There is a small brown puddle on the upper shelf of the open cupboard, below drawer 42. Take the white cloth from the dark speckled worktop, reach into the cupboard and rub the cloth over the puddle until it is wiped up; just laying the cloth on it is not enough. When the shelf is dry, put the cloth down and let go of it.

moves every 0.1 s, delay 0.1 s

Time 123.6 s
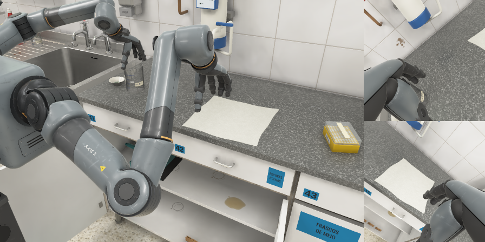C531 R516595444500600500551500586096t517487622i529606624m506607625r482607621e474609365 L448606547500600500448500414096t517513622i529394623m506393625r482393621e347567541

hold
R502503506
R506509516
R511515528
R515520538
R517523543501500499500
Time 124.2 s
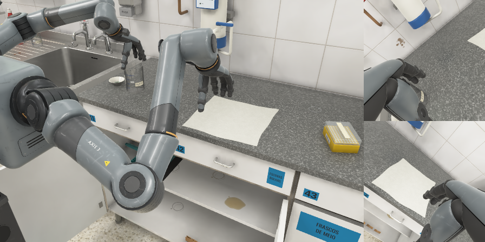C531 R520600453499600500551500586096t517487622i529606623m506607625r482607621e476606366 L448605547500600500448500414096t517513622i529394623m506393625r482393621e347567541

R518525545
R518525546
R517525546
R517525546501501499500e517481523
R518525546
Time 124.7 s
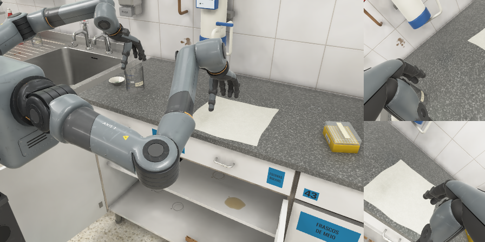C531 R529613477500600500552500585096t517487622i529606623m506607625r482607621e485597375 L448606547500600500449500414096t517513622i529394623m506393625r482393621e347567541

R518525545
R518525545502500499500
R517527545
R515529544502501499500
R514533542
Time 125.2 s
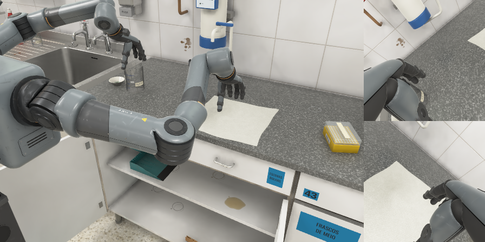C531 R540627501500600501553499585096t517487622i529606623m506607625r482607621e493597395 L448606547500600500449500414096t517513622i529394623m506393625r482393621e347567541

R513536539501500498500
R511538534
R509538527
R506533519
R503524512
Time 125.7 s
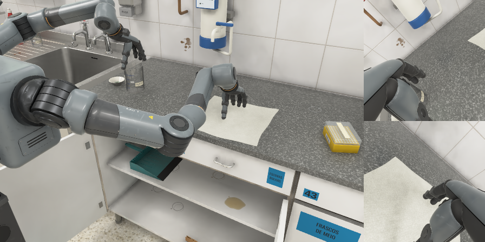C531 R547648519501600502554498584096t517487622i529606623m506607625r482607621e492609418 L448606547500600500449500414096t517513622i529394623m506393625r482393621e347567541

R502513506
R500505502
R500500500500500500500
hold
hold
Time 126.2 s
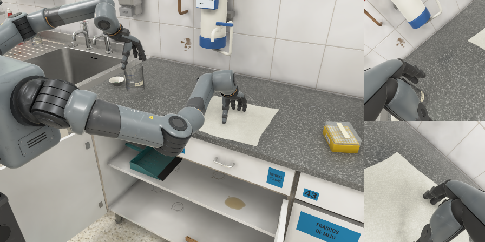C531 R547651520501600502554497584096t517487622i529606623m506607625r482607621e491610420 L448606547500600500448500414096t517513622i529394623m506393625r482393621e347567541

R499502500
R499504500
R500505500
R500505500
R500506500
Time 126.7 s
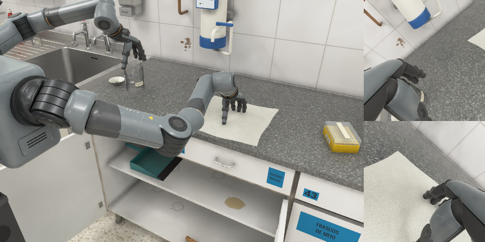C531 R547653521501600502554497584096t517487622i529606623m506607625r482607621e491611420 L448606547500600500448500414096t517513622i529394623m506393625r482393621e347567541

R499507500
R500500500
hold
hold
hold
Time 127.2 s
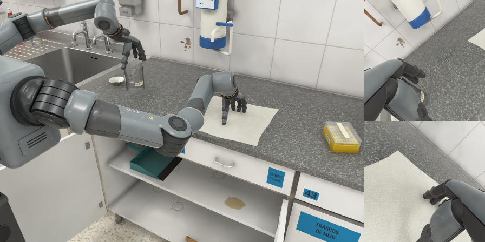C531 R547653521501600502554498584096t517487622i529606623m506607624r482607621e491611420 L448606547500600500449500414096t517513622i529394623m506393625r482393621e347567541

hold
hold
R500501500
R500502500
hold
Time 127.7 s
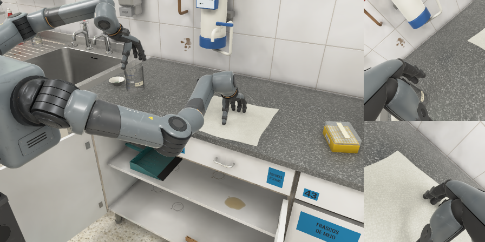C531 R547653521501600502554497584096t517487622i529606623m506607624r482607621e491611420 L448606547500600500449500414096t517513622i529394623m506393625r482393621e347567541

hold
R500503500t500505501i500496501m500495500r500495500
hold
Ri500496501m500495500r500495500
R500504500t500508501i499494500m500494500r500495500
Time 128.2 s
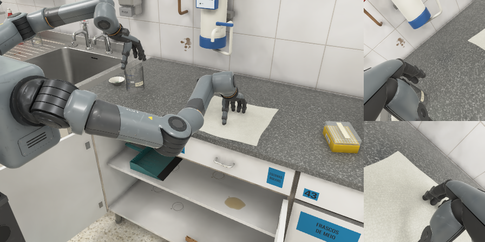C531 R547653521501600502554497584096t517489622i529602625m506604624r482602621e491611420 L448605547500600500448500414096t517513622i529394623m506393625r482393621e347567541

Rt500511501m500494500r500495500
Ri500495500m500494501r500495500
Rt501509501i499495500m500494501r500495500
Rt501508501i499494500m500494500r500495500
Rt500508501r500495500
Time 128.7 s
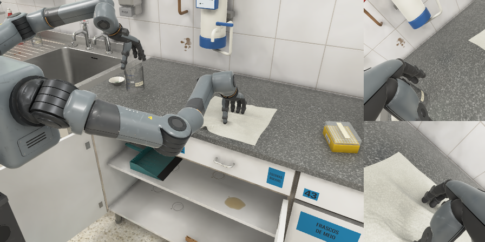C531 R547652521501600502554498584080t516498623i528593625m506596625r483594621e491611420 L448605547500600500448500414096t517513622i529394623m506393625r482393621e347567541

R500505500i499495500m500495500r500495500
Ri499495500m500495500r500495500
R501504500i499495500m500495500r500495500
Ri499495500m500495500r500495500
Rt501506500i499495500m500495500r500495500
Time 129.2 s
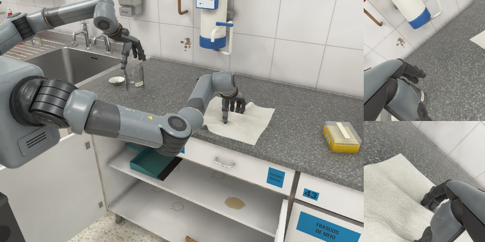C531 R547652520501600502554498584071t516500623i527586625m506589624r484587621e491611420 L448605547500600500449500414096t517513622i529394623m506393625r482393621e347567541

Rt501501500i499495500m500495500r500495500
Ri500495500m500495500r500495500
R500504500i500495500m500495500r500495500
Ri500495500m500495500r500495500
Ri500495500m500495500r500495500
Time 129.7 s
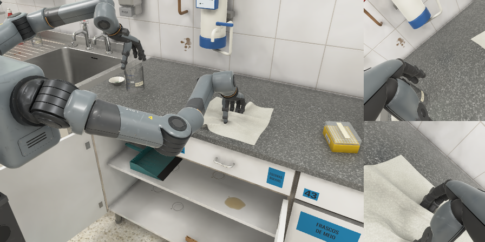C531 R547652521501600502554498584064t516500623i526579625m506582624r485579621e491611420 L448605547500600500449500414096t517513622i529394623m506393625r482393621e347567541

R500505500i500495500m500495500r500495500
Ri500495500m500495500r500495500
Ri500495500m500495500r500495500
Ri500495500m500495500r500495500
R500504499i500495500m500495500r500495500
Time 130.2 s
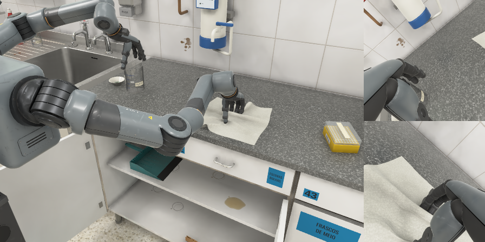C531 R547652521501600502554497584058t516500623i526573625m506575624r485572621e491611420 L448605547500600500449500414096t517513622i529394623m506393625r482393621e347567541

Ri500495500m500495500r500495500
Ri500495500m500495500r500495500
Ri500495500m500495500r500495500
R500505500i499495500m500495500r500495500
Ri499494500m500495500r500495500
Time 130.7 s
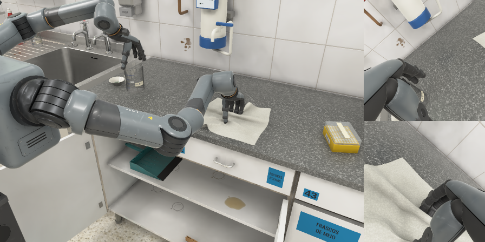C531 R547652521501600503554497584050t516500623i525567625m506567624r486564621e491611420 L448605547500600500448500414096t517513622i529394623m506393625r482393621e347567541

Ri499494500m500495500r500495500
R500505499i499494499m500495500r500495500
Ri499494499m500495500r500495500
Ri499494500m500495500r500495500
Rm500495500r500494500
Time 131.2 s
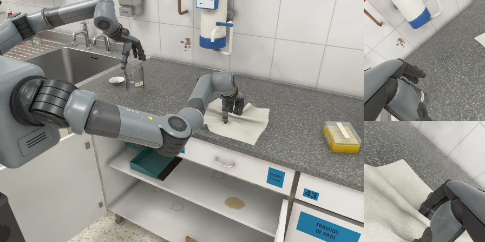C531 R547652521501600502554497584042t516501623i525559624m506559625r487557621e491611420 L448605547500600500448500414096t517513622i529394623m506393625r482393621e347567541

R500504499i500495500m500495500r501494500
Ri499494500m500495500r501494500
R500505499i499494500m500495500r500495500
Ri499494499m500495500
Ri500495498m500495500
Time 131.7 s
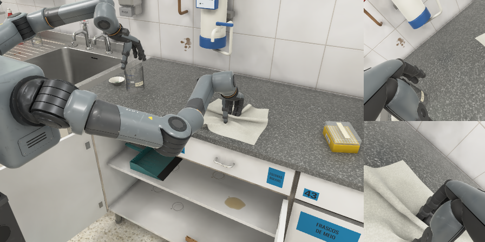C531 R547652521501600503554497584035t517501623i524552625m506552625r487548621e491611420 L448605547500600500449500414096t517513622i529394623m506393625r482393621e347567541

Rt501516500i499492497m500497498
Rt501529498i499487494m500495496
R500504500t502540495i499483492m500493496
Rt503536492m500491497
Rt503526492
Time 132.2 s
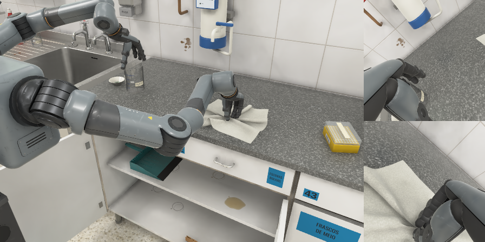C531 R547652520501600502554498584000t516524623i523538620m506543621r487547621e491611420 L448605547500600500448500414096t517513622i529394623m506393625r482393621e347567541

Rt503525492
Rt504525492
hold
Rt504525491
Rm500497498
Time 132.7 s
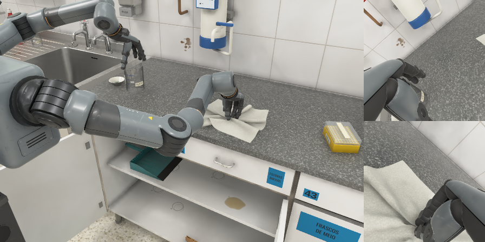C531 R547652520501600502554497584000t516527622i523540621m506541621r487547621e491611420 L448605547500600500448500414096t517513622i529394623m506393625r482393621e347567541

hold
hold
hold
hold
hold
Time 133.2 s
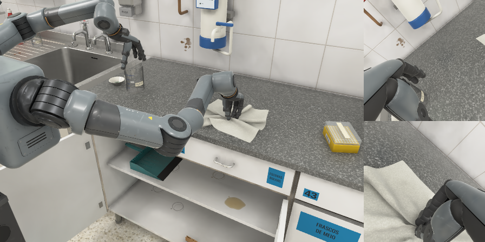C531 R547653521501600502554497584000t515528622i523540621m506541621r487547621e491611420 L448605547500600500448500414096t517513622i529394623m506393625r482393621e347567541

hold
hold
hold
hold
hold
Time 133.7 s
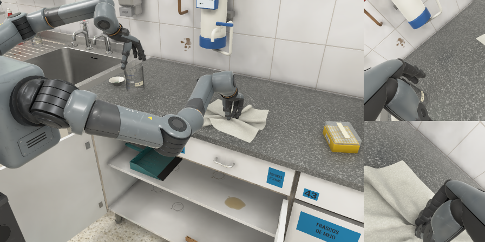C531 R547653521501600502554497584000t515528622i523540621m506541621r487547621e491611420 L448605547500600500449500414096t517513622i529394623m506393625r482393621e347567541

hold
hold
hold
hold
hold
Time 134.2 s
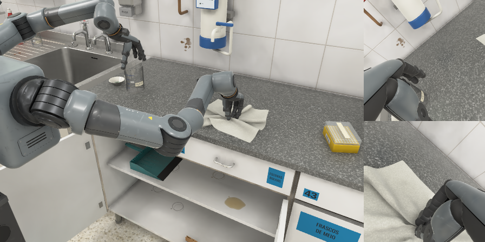C531 R547653521501600502554497584000t515528622i523540621m506541621r487547621e491611420 L448605547500600500448500414096t517513622i529394623m506393625r482393621e347567541

hold
hold
hold
hold
hold
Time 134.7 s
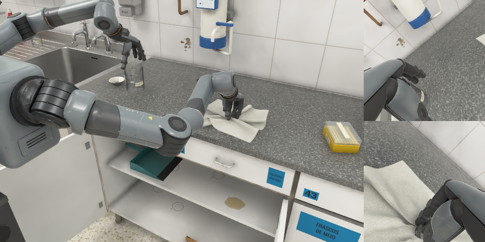C531 R547653521501600502554497584000t515528622i523540621m506541621r487547621e491611420 L448605547500600500448500414096t517513622i529394623m506393625r482393621e347567541

hold
hold
hold
hold
hold
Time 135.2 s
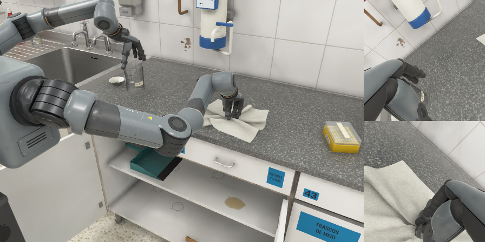C531 R547653521501600502554497584000t515528622i523540621m506541621r487547621e491611420 L448605547500600500448500414096t517513622i529394623m506393625r482393621e347567541

hold
hold
hold
hold
hold
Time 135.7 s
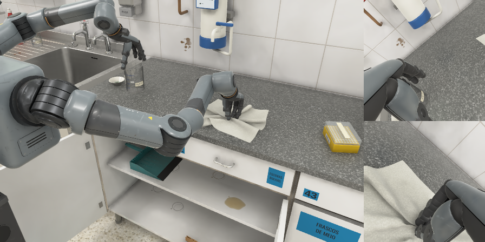C531 R547653521501600502554497584000t516528622i523540621m506541621r487547621e491611420 L448605547500600500448500414096t517513622i529394623m506393625r482393621e347567541

hold
hold
hold
hold
hold
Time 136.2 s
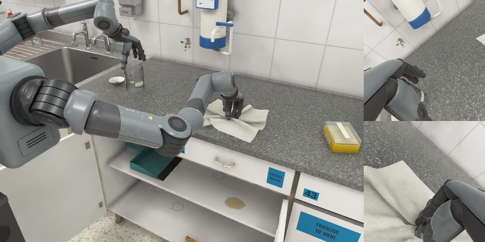C531 R547653521501600502554497584000t516528622i523541621m506541621r487547621e491611420 L448605547500600500448500414096t517513622i529394623m506393625r482393621e347567541

hold
hold
R500491499500502500500 L497493496
R499477498500504500500 L492484492
R498461496500506499500 L487475487
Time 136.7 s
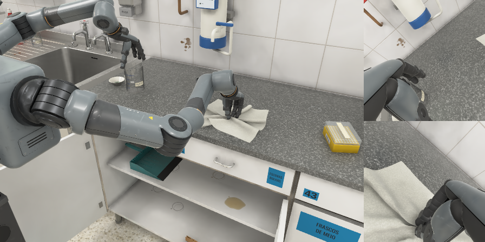C531 R547650520501600502556498583000t516528622i523541621m506542621r487547621e491610420 L447603546500600500449500414096t517513622i529394623m506393625r482393621e347567541

R495451492500508499500 L482469483
R490448487501509500500 L480464480
R485453482501510500500 L480464480
R481461477500512500500 L481464480
R478470473500514500500e503488475 L481464481
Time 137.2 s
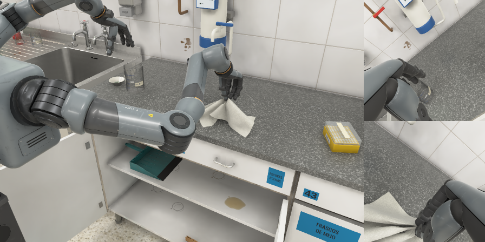C531 R542625514503600503568496573000t515529622i523541621m506542622r487547621e494604413 L437586537500600500449500414096t517513622i529394623m506393625r482393621e341559541

R474477469500516500500 L480464480
R470484465500517500500 L480464480
R466489461500517500500 L480463480e492479493
R465493459500516500500 L480464481e487469488
R464495458500515501500 L481464480e484465484
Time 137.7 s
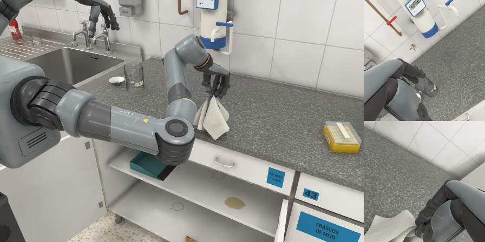C531 R526616496505600503587495549000t515529622i523541621m506542622r487547621e493600397 L427566526500600500449500414096t517513622i529394623m506393625r482393621e337549538

R465495459499515501500t504523492 L481464480e485468483
R466495460499515501500 L482466482e487474484
R468496463499514501500 L484470485e488477484
R475497471499511501500e493500485 L488478489e492484488
R483498480499508500500e496493487 L492485492
